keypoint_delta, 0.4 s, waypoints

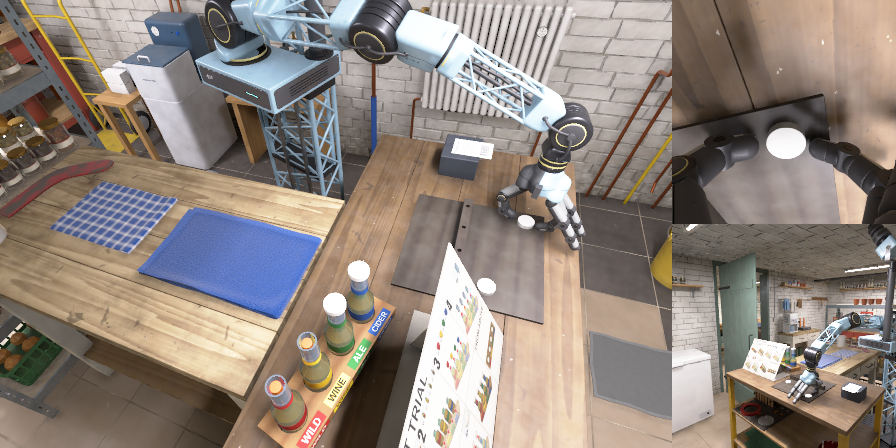R 444 760 660, -8 99 -10, 79 0 -61, 51, tips 0 -38 160, 30 125 157, 0 36 162, -30 125 157. Base. Camera 776, -6 74 67, 100 8 0

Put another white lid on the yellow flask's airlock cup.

R501501500510500492486500510t500506498i500500500m500493498r500500500 B500500500
